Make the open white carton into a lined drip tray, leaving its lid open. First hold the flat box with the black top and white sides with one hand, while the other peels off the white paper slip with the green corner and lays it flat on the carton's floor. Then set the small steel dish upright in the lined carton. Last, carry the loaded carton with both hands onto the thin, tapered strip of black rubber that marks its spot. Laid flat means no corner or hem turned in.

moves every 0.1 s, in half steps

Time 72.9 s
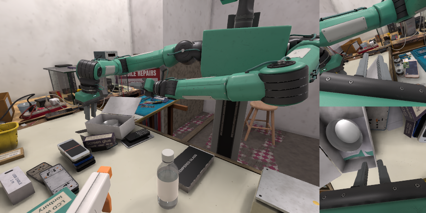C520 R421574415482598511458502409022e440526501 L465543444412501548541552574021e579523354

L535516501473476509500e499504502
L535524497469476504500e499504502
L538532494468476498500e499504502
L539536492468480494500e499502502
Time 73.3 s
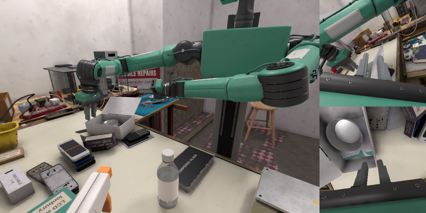C520 R421574415482598511458502409022e440526501 L474550443405508528526571566021e579524354

L539536492468484491500e499500502
L534534491471486490500e499500502
L532532492475490491500e499500502
L528526494479492491500e499502502
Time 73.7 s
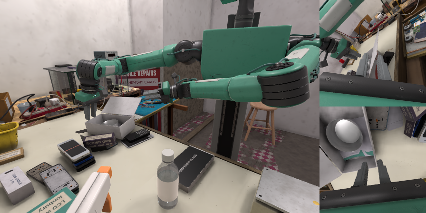C520 R421574415482598511458502409022e440525501 L481557441403520517526581552021e579524354

L522518495484494492500e499502502
L513510499490498493500e499500502
L507504500e499500502
Le499500502
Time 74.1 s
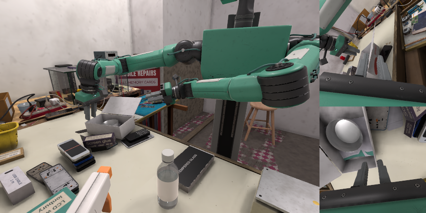C520 R421574415482598511458502409022e440525501 L483559440404524514528583548021e579524354

hold
L502496501
hold
R500512500499498497500 L489502502
R499530497501496496500 L471508505
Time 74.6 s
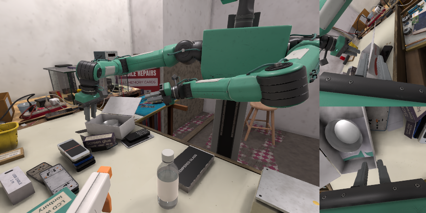C520 R421576415483598511459503409022e441526501 L481560440404524514528583548021e579524354

R499542497501496496500 L460510507
R498542499 L458510506
R501538503 L462508506e486520522
R501532503 L470506506500498500500e496542517
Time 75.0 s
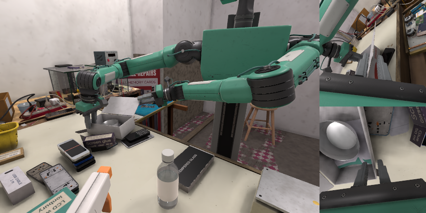C520 R421585414484598511460504408022e441530500 L472562442404524514528583548021e575526358

R502518501 L482504505e498536513
Le502518504
R502496501500500500500 L500498500
R502496501500500500478 L503498499500500500480
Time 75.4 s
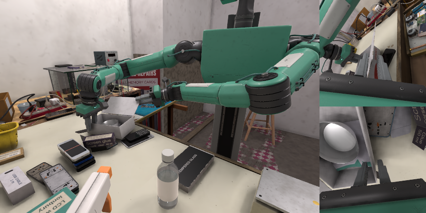C520 R421586414484598511460504408021e442531500 L470563442404524514528583548019e575531360

R502498501
hold
hold
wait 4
R502496501 L502498501
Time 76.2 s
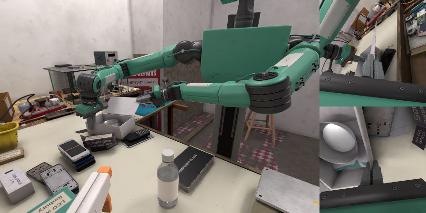C520 R421586414484598510460503408002e442531501 L470563442404524514528583548001e575531360

R499484504 L500484500500502500500
R494468506500504500500 L498470499502504501500
R480458516501514503500 L494462491501514503500
R464458526501524503500 L487466484501524506500
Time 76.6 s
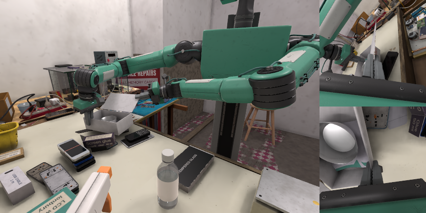C520 R417581416484598512454503411002e441528501 L468557441405523521531583546001e576527358

R448466535502530504500 L475474476501530506500
R440474540502532504500 L465484473501532506500
R437480542502536504500 L458490470501534506500
R438484543501536506500 L453496469499532504500
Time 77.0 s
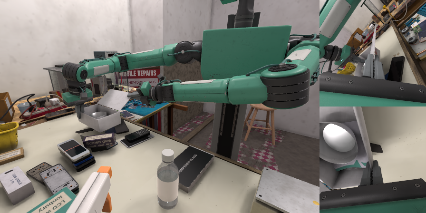C520 R406576423484597516436502423002e440521503 L461554436411519542537584540002e579525353

R441486543501534506500 L453500469499530504500
R447486542502532504500 L452498471499528504500
R459490533502526504500 L461500475499522504500
R472492525502518501500 L473500482499514502500
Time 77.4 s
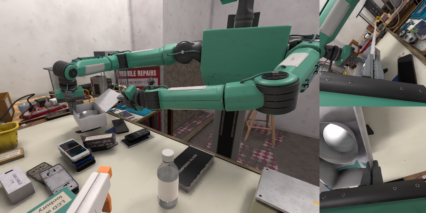C520 R393575431485597521419500442002e440518504 L451555429424516563543585530001e577530357

R486492515502510501500 L487500491499506502500
L498498496
hold
hold
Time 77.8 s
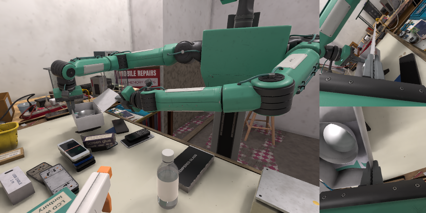C520 R391574432485596522417500444002e440519504 L449555428425515565543586529001e576531359

R502498504
R502506504e501514498 L503506499e499506502
R502520504e501528498 L503522499e499522502
R502536504e501544498 L503538499e499536502
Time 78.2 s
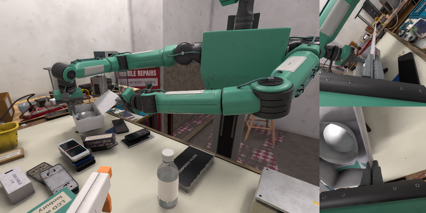C520 R391578432485597522417500444002e440521504 L449558428425515565543586529001e576534359

R502544504e501554498 L503546499e499542502
R503542502e501554498 L503544499e499540502
R503534502e499548497 L504536498e498534499
R503518502e499536497 L504520498e497520498
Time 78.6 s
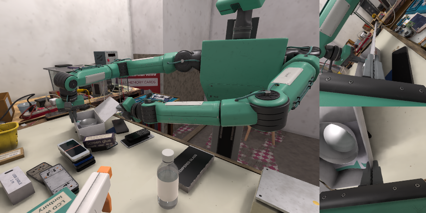C520 R391587432485597522417500444002e440530504 L449567428425515565543586529001e576543359

Re499518497
hold
hold
hold
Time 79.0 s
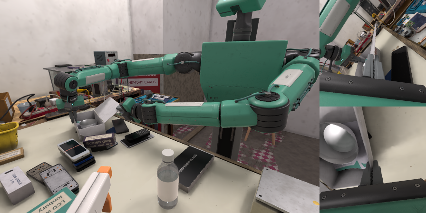C520 R391587432485597522417500444002e440531504 L449567428425515565543586529001e576544359

R502498504500500500518 L503500499498498499519
L503498499
hold
hold
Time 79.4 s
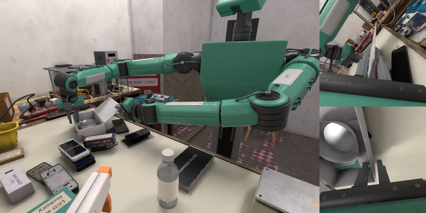C520 R391587432485596522417500444020e440530504 L449567428425516564543586529020e576543359

hold
hold
hold
R504482501 L514496493
R506460499 L531492478
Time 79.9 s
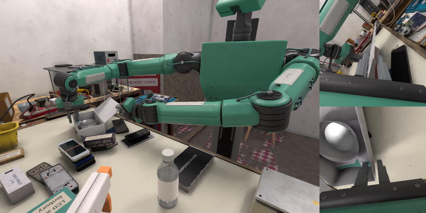C520 R391585432485597522417500444020e440530504 L451567427425516564543586529020e577543358

R506438499 L545480465
R507428500 L548466462
R508420498 L542448468
R507416497 L533432476
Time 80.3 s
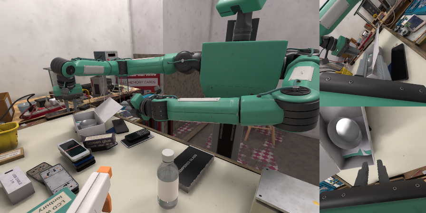C520 R392569431485596522417500444020e440529503 L460559419425516564543586529020e585538348

R506426499e494510480 L523430484
R504444501e495500485 L517444489
R503466502e497496491 L512466493
R504486501
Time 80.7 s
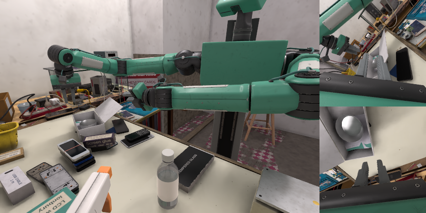C520 R392559431485596522417500444020e439528501 L463549417425516564543586529020e588528344

R503496502
hold
hold
R503498502498500499500
hold
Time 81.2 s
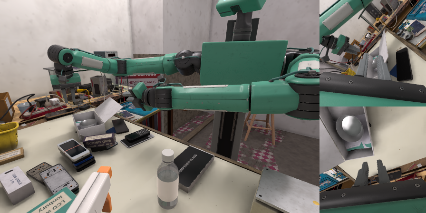C520 R392559430485596522417500444020e439528501 L463549417425516564543586529020e588528344

hold
hold
hold
hold
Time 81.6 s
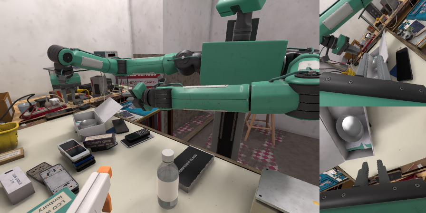C520 R392559431486597521417500444020e439528501 L462549417425516564543586529020e588528344

hold
hold
hold
hold
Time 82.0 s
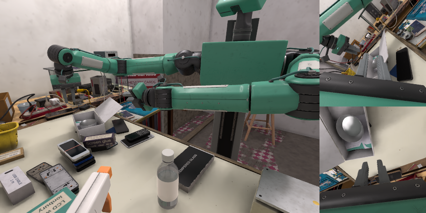C520 R392559431486597521417500444020e439528501 L462550417425516564543586529020e588528344

done
